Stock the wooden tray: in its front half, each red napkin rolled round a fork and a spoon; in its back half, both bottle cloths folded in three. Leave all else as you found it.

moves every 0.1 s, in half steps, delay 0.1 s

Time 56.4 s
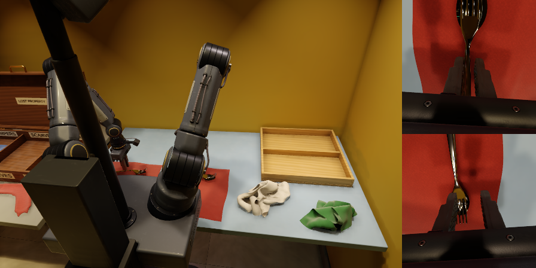C534 R487693478500600500518500598030e507565447 L396701489500600500482500402014e366570477

L479466522
L472472528500500500504
L469480531
L468484533
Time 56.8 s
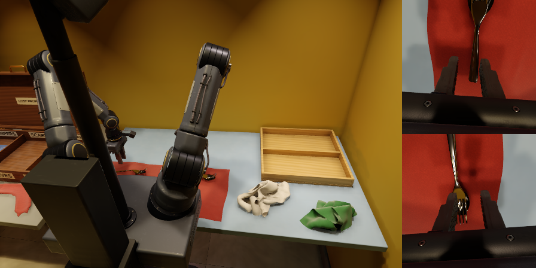C534 R487693478500600500518500598030e507565447 L392695494500600500482500402028e359568473

L474490524
L481494516
hold
L497498501500500500503
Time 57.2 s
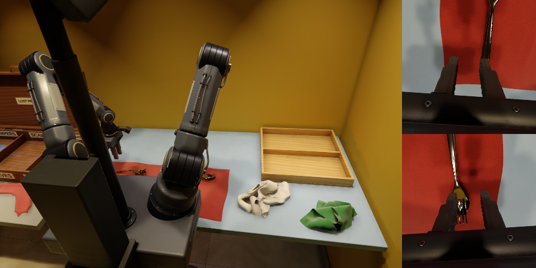C534 R487693478500600500518500598030e507565447 L387693499500600500482500402028e354569471

hold
hold
hold
hold
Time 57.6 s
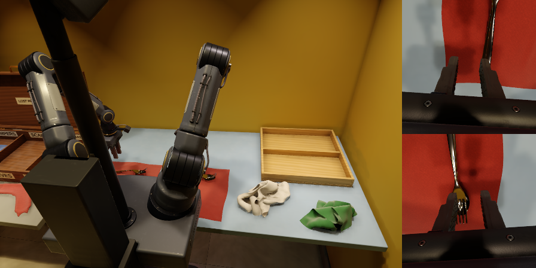C534 R487693478500600500518500598030e507565447 L386692500500600500482500402031e354569471

hold
hold
hold
hold
L503500499
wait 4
R503498499 L502498501
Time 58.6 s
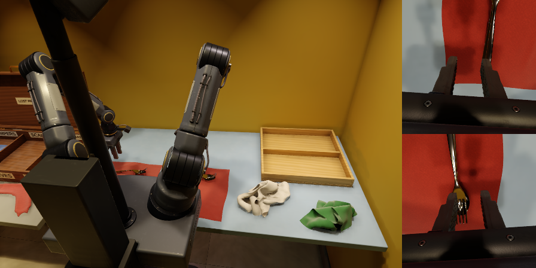C534 R487693478500600500518500598030e507565447 L387693500500600500482500402031e354569471

R504498501 L506498502 B498502500
R506500502 L507500503 B497503500
R506500502 L506500502 B497503500
R511498506 L509498505 B496504500
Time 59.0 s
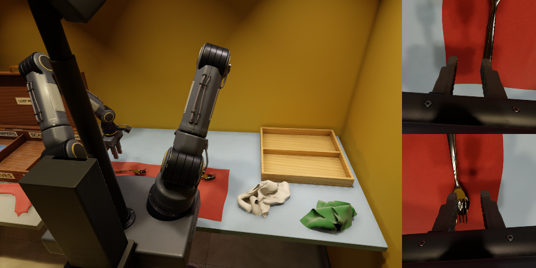C534 R487693478500600500518500598030e507565446 L387693500500600500482500402031e354569471

R512498507 L512498509 B495505500
R511498506 L512500509 B494505500
R513500511 L514500509 B493506500
R517500513 L515498510 B492507500
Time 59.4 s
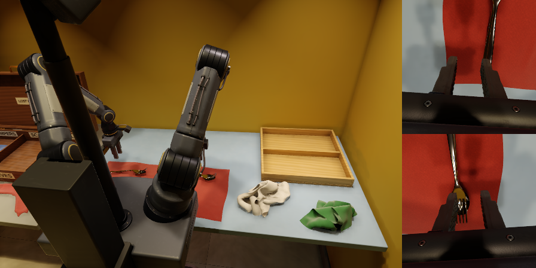C534 R487693478500600500518500598030e506566445 L387693500500600500482500402031e352570471

R517498511 L517498511 B492507500
R519498511 L519498511 B491508500
R518500513 L520498514 B491509500
R520500516 L522500517 B490510500
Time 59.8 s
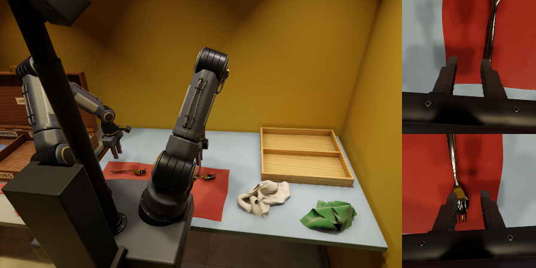C534 R487693478500600500518500598030e505567442 L387693500500600500482500402031e351571470

R520498516 L520500516 B490509500
R524498515 L523498517 B489510500
R524498515 L523498517 B489510500
R525500518 L525500518 B488511500
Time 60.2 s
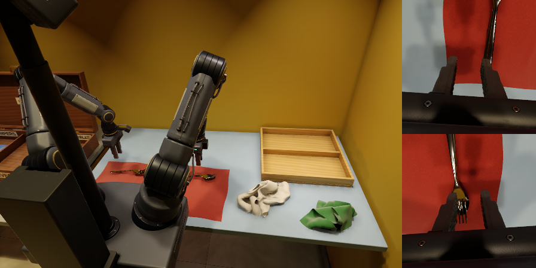C534 R487693478500600500518500598030e503568438 L387693501500600500482500402031e348573469

R525498518 L525500518 B488511500
R525498520 L525498518 B488511500
R525500518 L525498518 B487511500
R525500518 L525498518 B487511500
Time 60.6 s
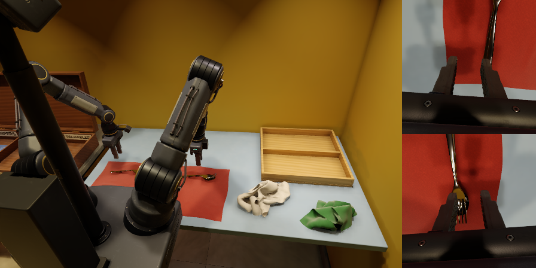C534 R487693478500600500518500598030e500571434 L387693500500600500482500402031e346575468

R527498519 L527498519 B487512500
R525498518 L525498518 B488512500
R526498521 L526500521 B488512500
R526498521 L526500521 B488511500
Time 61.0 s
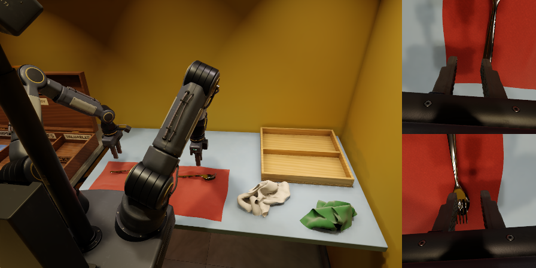C534 R487693478500600500518500598030e497573430 L387693500500600500482500402031e344578466

R525498518 L523498517 B488511500
R524500515 L524498515 B488511500
R522498517 L523498517 B488510500
R522498517 L523500517 B489510500
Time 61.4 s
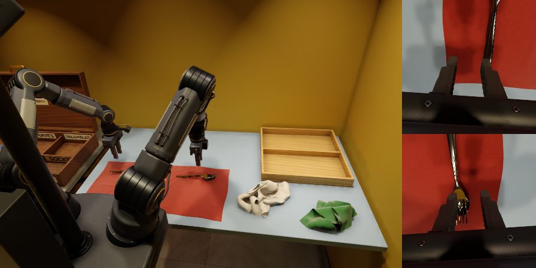C534 R487693478500600500518500598030e493575426 L386693500500600500482500402031e342580464

R524500515 L523500517 B489510500
R520498514 L520498516 B490509500
R518498513 L518498513 B491509500
R518498513 L518498513 B491509500
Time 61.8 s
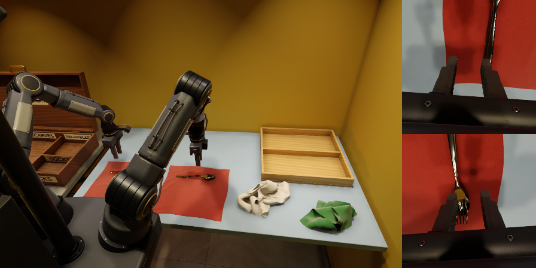C534 R487693478500600500518500598030e490578423 L387693500500600500482500402031e340583463

R517498513 L515500512 B492508500
R515498512 L515498510 B492507500
R513500511 L515498510 B493506500
R511498506 L512498507 B494505500
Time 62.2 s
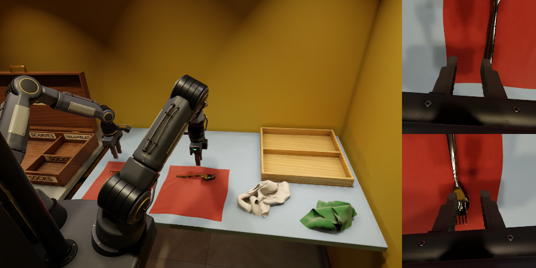C534 R486693478500600500518500598030e487580421 L386693500500600500482500402031e339586461

R512498507 L510498508 B495505500
R511498506 L509500505 B495504500
R507498505 L507500505 B496503500
R506498502 L506498502 B497503500
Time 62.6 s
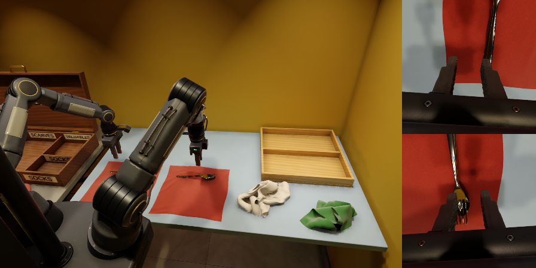C534 R487693478500600500518500598030e486582419 L386693500500600500482500402031e338587460

R502500501 L504498501 B498502500
hold
R500498500
hold
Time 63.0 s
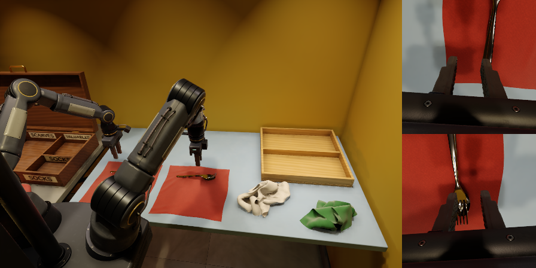C534 R487693478500600500518500598030e485582419 L386693500500600500482500402031e338587460

hold
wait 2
R499496497e499506497 Le498506499
Re498510495 L499496497e497510497
Re496514492 L499496497e496514494
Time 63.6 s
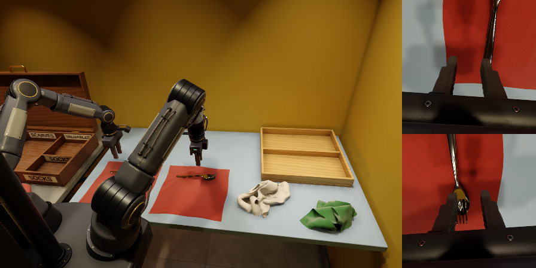C534 R487693478500600500518500598030e485583418 L386693500500600500482500402031e338588459

Re497516490 Le496516492
Re495518490 Le497518490
Re496522488 Le495520490
Re496524488 Le493524489
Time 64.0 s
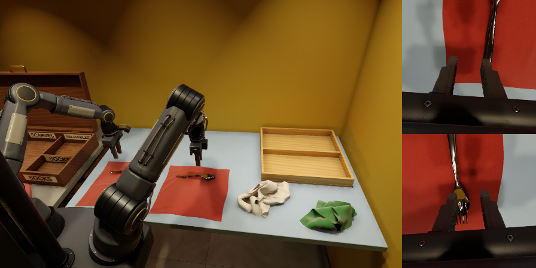C534 R487693478500600500518500598030e484585417 L386693500500600500482500402031e337590457

Re496524488 Le495524490
Re496524488 Le495524490
Re496526488 Le495526490
Re493526489 Le497526490
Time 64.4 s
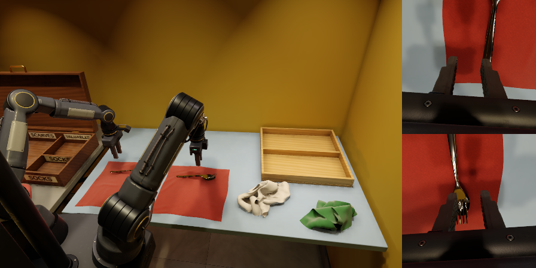C534 R487693478500600500518500598030e483590413 L386693500500600500482500402031e335595455

R498498499e495524492 Le499522491
Re496520494 L498500499e498520495
R498500499e497516497 Le499516497
Re498514499 L499502497
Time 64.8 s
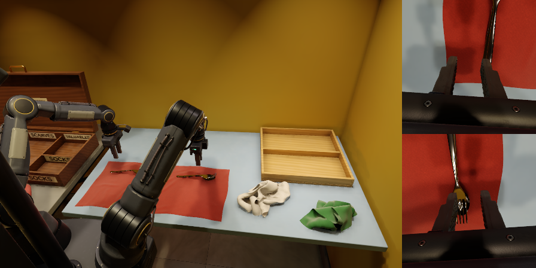C534 R487693478500600500518500598030e482594410 L386692500500600500482500402031e334599452

hold
hold
hold
hold
R486500503 L496504500
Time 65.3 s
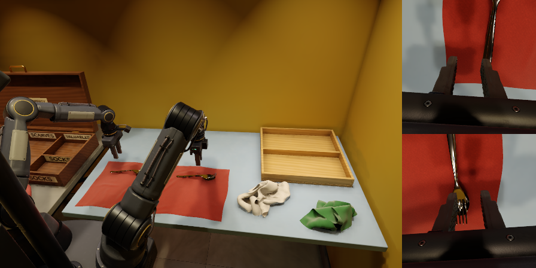C534 R487693478500600500518500598030e482595410 L387693500500600500482500402031e334601452

R469500510 L492506504500500500497
R447500516 L489512507
R432500522 L486516508
R424502525 L484518509
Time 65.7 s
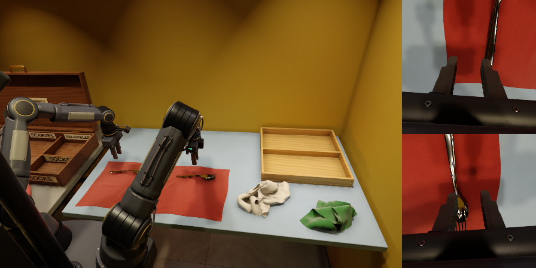C534 R481693481500600500518500598030e480596412 L385694501500600500482500402031e334602452

R427504524 L484516509500500500497
R427504524 L486516508
R425506523 L486516508
R425508523 L484516509
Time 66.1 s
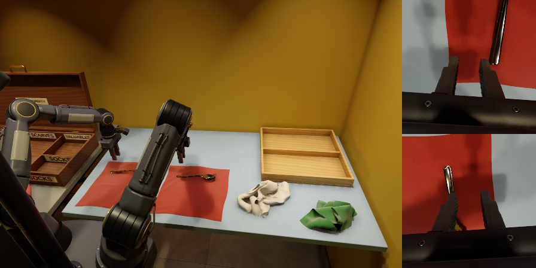C534 R465694487500600500518500598030e474597419 L382698503500600499482499402027e333604454

R428508522 L484516509
R426510521 L486518508502500501497
R428512520 L486516508
R428518520 L485516507
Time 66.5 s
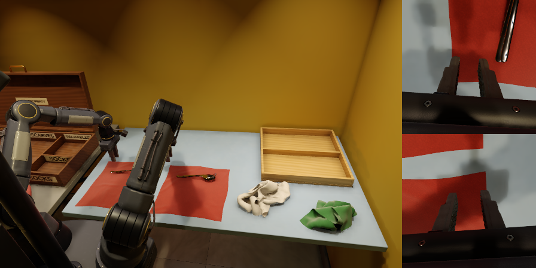C534 R448696492500600499518500598030e466599426 L379702506500600500481500402024e332606455

R431524519500500500495 L484516509
R436536517 L486518508
R444544513502500501492 L486516508
R460538509 L489512507
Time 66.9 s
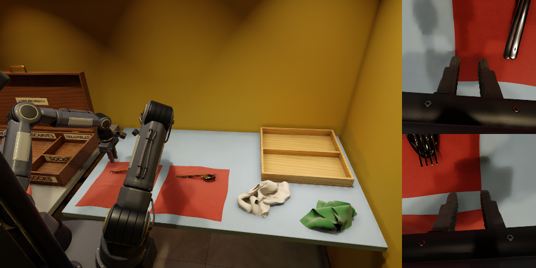C534 R433702497500600499518501598027e458604433 L376706508500600500482500402024e331608457

R474526505 L494506504
R487514501 L497502501
hold
hold
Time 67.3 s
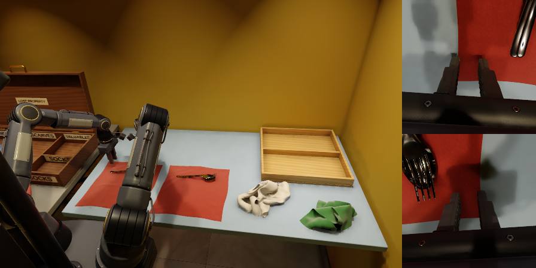C534 R427708498500600500518500598022e454608437 L374708509500600500481500402024e330610458

hold
hold
R499500497 L501502498
R499504497 L501506496
R501510498 L501510496
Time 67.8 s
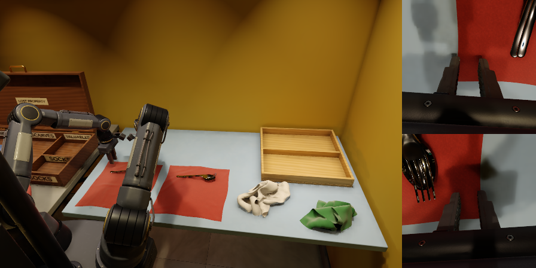C534 R427709498500600500518500598022e454608437 L374709509500600500482500402024e331610458

R501512498 L501512498
R501514498 L499514497
R501514498 L499514497
R501510498 L501510496
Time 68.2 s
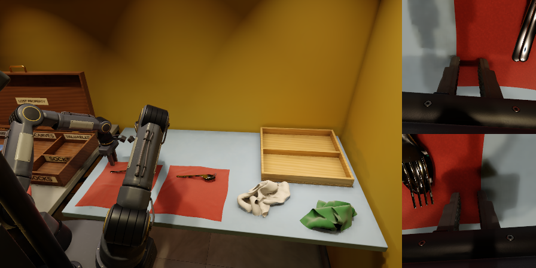C534 R427712498500600500518500598022e454610438 L374712509500600500482500402024e331611459

R499506497 L501506498
L501506498500500500497
hold
hold
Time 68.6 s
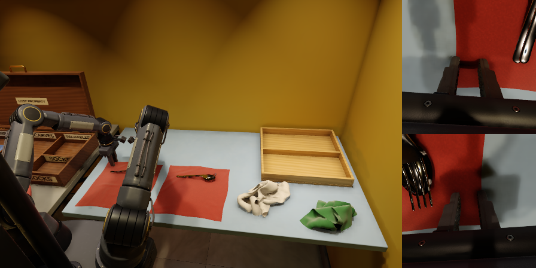C534 R427712498500600500518500598022e453610438 L374712509500600500482500402024e331611459

hold
hold
hold
R501504498500500500495 L500504496498500499496
R501504498500500500490 L500504496498500499491
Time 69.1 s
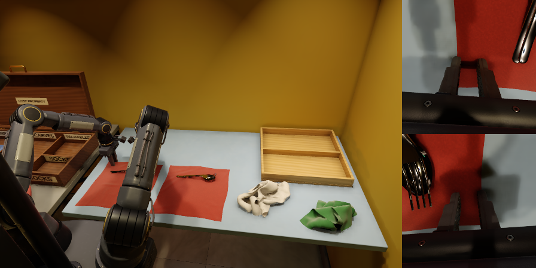C534 R427712498500600500518500598022e453610438 L374712509500600500482500402021e331611459

R499502497500500500490
R499502497500500500490
R500502496500500500503
R501502496500500500497 L500504496500500500497
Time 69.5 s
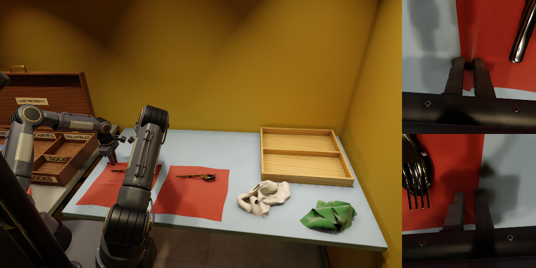C534 R427712498500600500518500598012e453610438 L375712509500600500482500402012e331612459

L500504496500500500508
hold
hold
R499502497498500499497 L499504497500500500497
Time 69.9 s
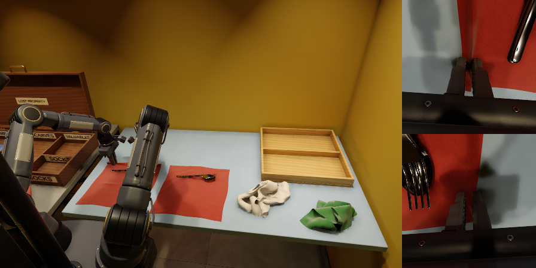C534 R427712498500600501518499598008e453610438 L375712509500600500482500402009e331611459

L499504497500500500497
R501502498500498500507
hold
R501504498500500500500 L501504498500500500505
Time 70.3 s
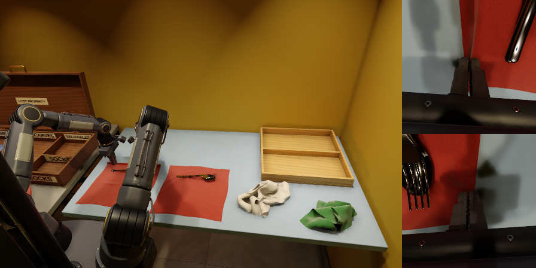C534 R427712498500600500518500598002e453610438 L374712509500600500482500402004e331611459

hold
hold
R499502497500500500497 L499504497499500502497
hold
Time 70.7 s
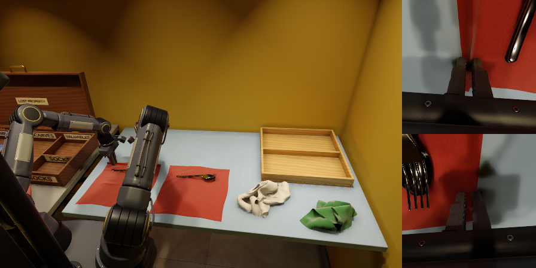C534 R427712498500600500518500598008e453610438 L374712509500600500482500402008e331611459

hold
R501502496500500500505 L499504497498500499505
L499504497498500499495
L499504497500500500500
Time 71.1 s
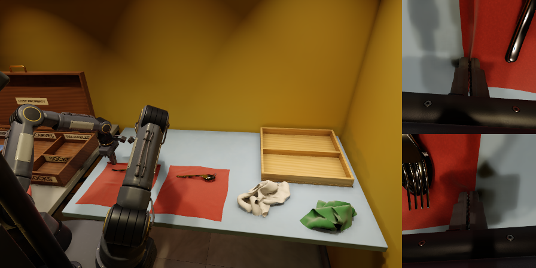C534 R427712498500600500518500598002e453610438 L375712509500600500482500402002e331612459

hold
R501502498500500500495
hold
hold
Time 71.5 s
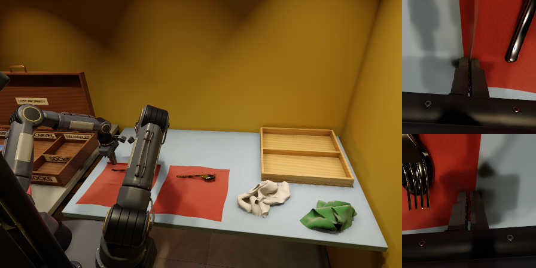C534 R427712498500600500518500598004e453610438 L375712509500600500482500402002e331611459

hold
hold
hold
hold
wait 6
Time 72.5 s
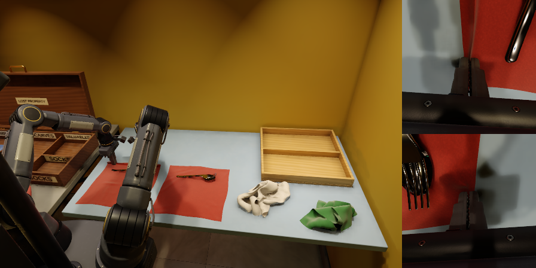C534 R427712498500600500518500598001e454610438 L375712509500600500482500402002e331611459

R500498496504500500500 L500498496504500500500
R500492496510500497500 L500492494510500497500
R500482494516500497500 L499482491516500497500
R498474493522500498500 L497476490522500498500
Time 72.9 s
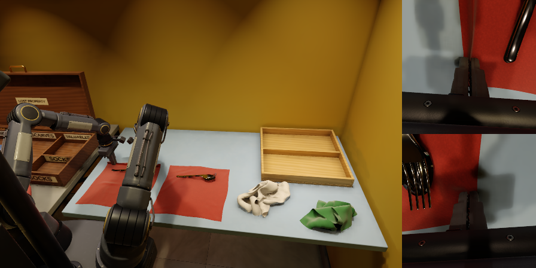C534 R427712498501600505518494598001e453608437 L374712508501600505482505402002e330610458

R499476491523500496500 L498476489525500496500
R499482491524500494500 L498480489526500495500
R499484491526500495500 L500484489525500496500
R498484489526500495500 L499484487525500496500
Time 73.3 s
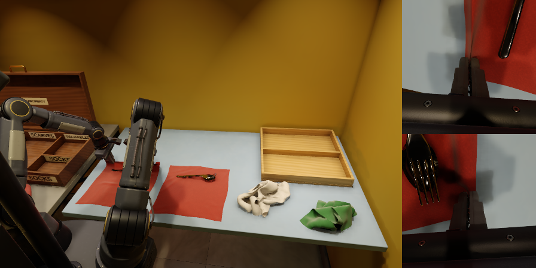C534 R426707496505597526518474595001e450597429 L374707506504597526482526405002e330598449

R499486485523500496500 L497486486523500496500
R497488484525500496500 L497488486525500496500
R497494484526500495500 L497492484525500496500e544468469
R498496482524500494500 L497494484525500496500e557470468
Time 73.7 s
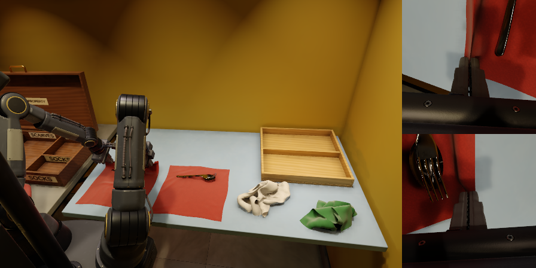C534 R426704494507591541517459589001e443591424 L373705504507591541483541410002e333592444

R497498484521500495500e390490474 L497496486521498495500e552480475
R497506484516500497500e371508475 L497500484516498497500
R497508484513500499500e327534465 L497502486513500499500
R497502484516502497500e292570450 L497502486518500496500
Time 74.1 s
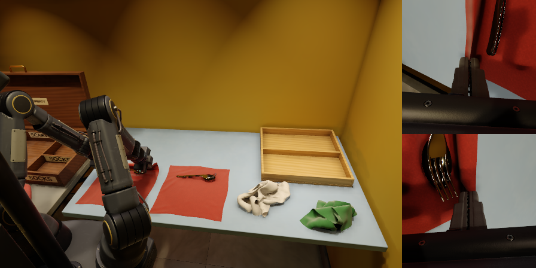C534 R425706490509585553515447583001e419589419 L373704500509584553485554417002e342587438

R497492484523502496500e300600440 L496500483523500496500
R497494484527500495500e341612445 L498498482526500495500
R500500483527500495500e383610452 L501502481526500495500
R501502485521500495500 L502504484521500495500
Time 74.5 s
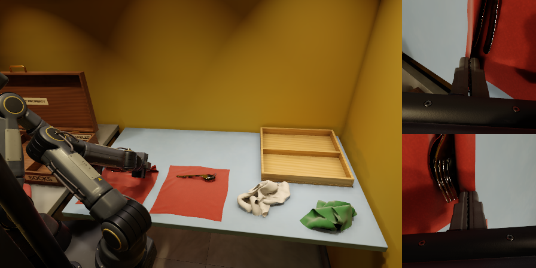C534 R424705487512574566513433573001e379607407 L372705497512574566487567427002e332591443

R500504487517500496500 L501502485516500497500
R502502490 L501500492509500499500
R502500494504500500500 L501500496504500500500
hold
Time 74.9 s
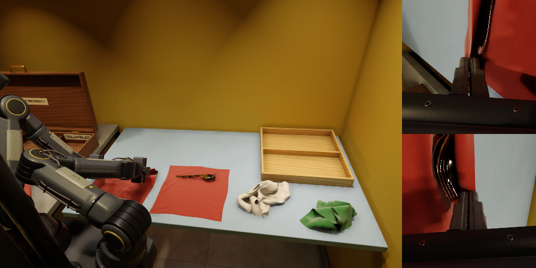C534 R424705485513567573512426566001e367622401 L372706495513567573488574434002e330596447

hold
hold
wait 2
R503500497
hold
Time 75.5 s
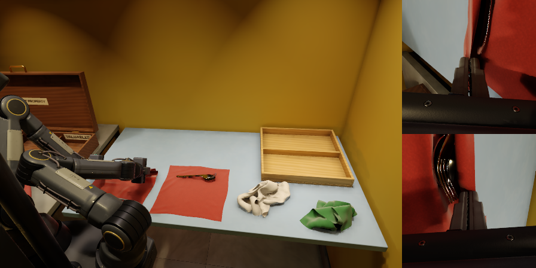C534 R424706485513567573512425566001e366623401 L372706495513567573488574434002e330596447

hold
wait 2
R501504496 L500502496
R500508494 L500506494
R500510494 L500510494
